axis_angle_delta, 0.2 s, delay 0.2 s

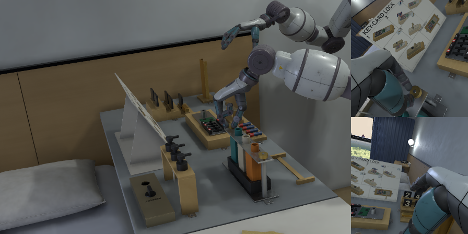R 613 -133 272, 37 40 -84, 92 0 40, 119, tips 21 -14 152, 30 130 154, 6 130 154. L 698 421 156, -1 3 -100, -96 26 1, 0, tips 19 -47 150, 24 -76 154, 9 -55 79. Camera 758 1831 737, 8 -93 -36, -99 -5 -10

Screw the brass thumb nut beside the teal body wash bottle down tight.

right position: -0.1 -0.3 0.0; rotation: 0.84 -0.32 -0.44 0.1; thumb: 0.0 0.0 0.0; index: 0.0 0.0 0.0; middle: 0.0 0.0 0.0
left position: 0.0 -0.3 0.1; thumb: 0.5 -1.6 -0.5; index: 0.4 2.3 -0.8; middle: 0.0 0.0 0.0
